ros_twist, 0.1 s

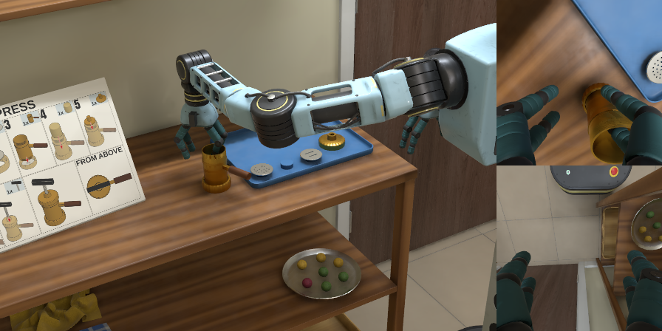R 406 -63 -25, 0 0 -100, 0 100 0, 112, tips 19 -66 131, 19 66 131, -19 66 131, -19 -66 131. L 476 548 75, 0 0 -100, -64 -77 0, 49, tips 19 33 131, 19 -32 131, -19 -33 131, -19 33 131. Base. Camera -991 1034 948, 79 -33 -51, -41 -91 -5

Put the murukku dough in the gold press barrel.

right_twist: {linear: {x: 0.000, y: 0.000, z: 0.000}, angular: {x: 0.00, y: 0.00, z: 0.00}}
right_gripper: {position: 0.112}
right_thumb: {thumb_x: 0.000, thumb_y: 0.000, thumb_z: 0.000}
right_index: {index_x: 0.000, index_y: 0.000, index_z: 0.000}
right_middle: {middle_x: 0.000, middle_y: 0.000, middle_z: 0.000}
right_ring: {ring_x: 0.000, ring_y: 0.000, ring_z: 0.000}
left_twist: {linear: {x: -0.010, y: -0.001, z: 0.000}, angular: {x: 0.00, y: 0.00, z: 0.00}}
left_gripper: {position: 0.050}
left_thumb: {thumb_x: 0.000, thumb_y: 0.000, thumb_z: 0.000}
left_index: {index_x: 0.000, index_y: 0.000, index_z: 0.000}
left_middle: {middle_x: 0.000, middle_y: 0.000, middle_z: 0.000}
left_ring: {ring_x: 0.000, ring_y: 0.000, ring_z: 0.000}
cmd_vel: {linear: {x: 0.000, y: 0.000}, angular: {z: 0.00}}
